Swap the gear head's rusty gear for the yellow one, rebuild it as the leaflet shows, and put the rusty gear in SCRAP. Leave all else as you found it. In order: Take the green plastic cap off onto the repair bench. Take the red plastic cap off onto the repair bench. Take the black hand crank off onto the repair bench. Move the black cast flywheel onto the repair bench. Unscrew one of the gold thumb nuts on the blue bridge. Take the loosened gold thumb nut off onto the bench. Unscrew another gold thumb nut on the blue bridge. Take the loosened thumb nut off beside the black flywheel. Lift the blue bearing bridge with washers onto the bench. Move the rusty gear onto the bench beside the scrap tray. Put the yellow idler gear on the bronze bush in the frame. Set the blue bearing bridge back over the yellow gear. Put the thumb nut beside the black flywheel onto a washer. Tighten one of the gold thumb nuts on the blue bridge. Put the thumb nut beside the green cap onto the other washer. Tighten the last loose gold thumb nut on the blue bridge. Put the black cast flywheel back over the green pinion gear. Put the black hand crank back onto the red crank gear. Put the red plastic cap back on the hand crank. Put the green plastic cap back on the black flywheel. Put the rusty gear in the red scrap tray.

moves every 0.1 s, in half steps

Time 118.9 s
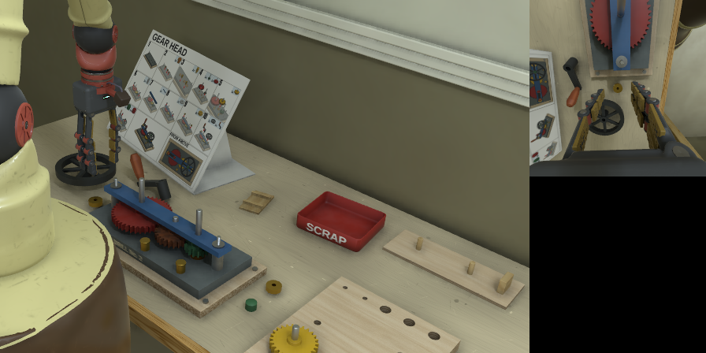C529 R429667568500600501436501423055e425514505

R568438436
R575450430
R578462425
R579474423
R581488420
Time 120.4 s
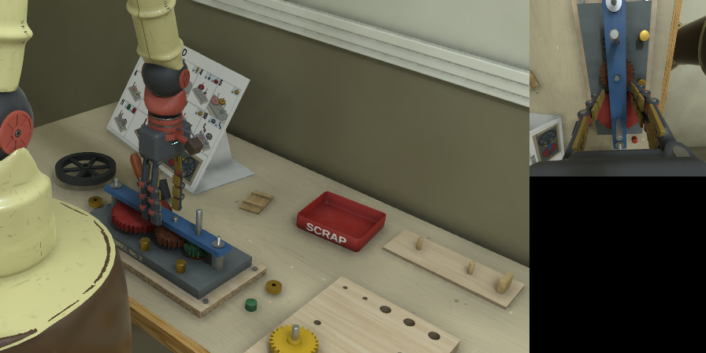C529 R466675534500600500436500423055e447512493

hold
hold
R502498498500500500470
hold
hold
hold
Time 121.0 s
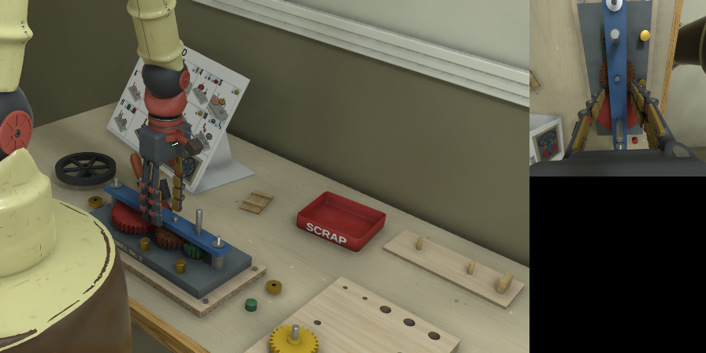C529 R466676534500600500436500423051e447513493

hold
hold
hold
hold
hold
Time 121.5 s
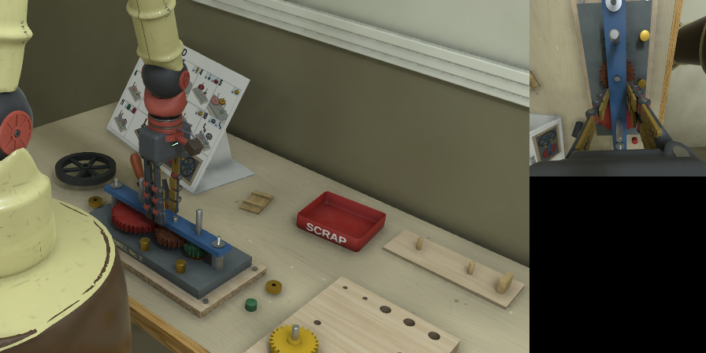C529 R466676534501600500436500423035e447512493

hold
hold
hold
R500488498
R500476498
R502452498
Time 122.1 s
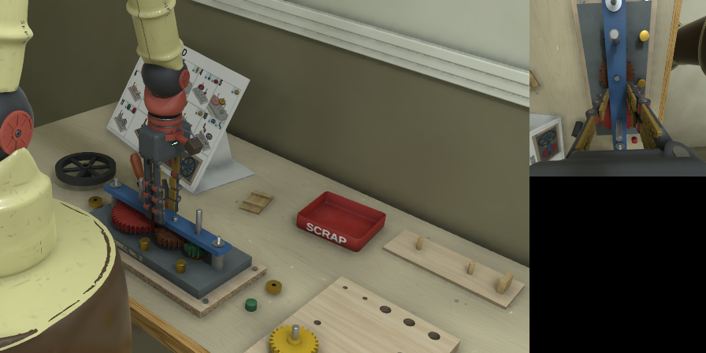C529 R466675533500600499436500423035e446512492

R502434498
R502422498
R502424498
R504432501
R509444502500500502500
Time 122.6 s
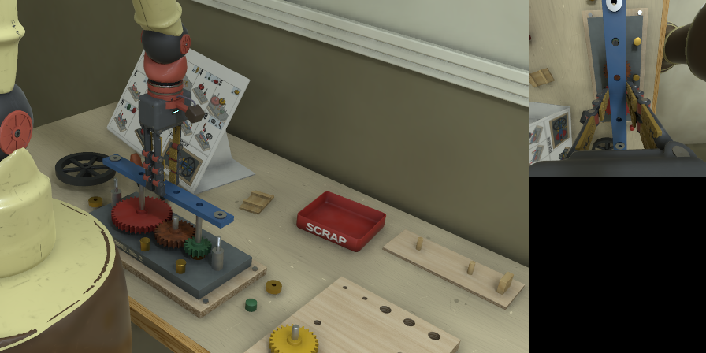C529 R466658533501600500436500423035e442501482

R525466509
R542488513
R557512518
R569526525
R573534525
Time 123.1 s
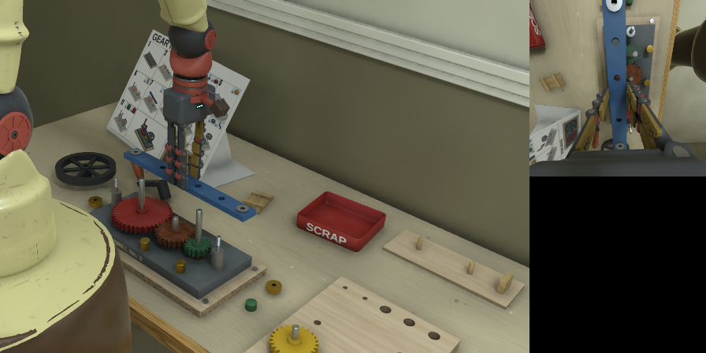C529 R476657537499600500436499423035e449505485

R573534523
R571534523
R571536523
R568542522
R566546520
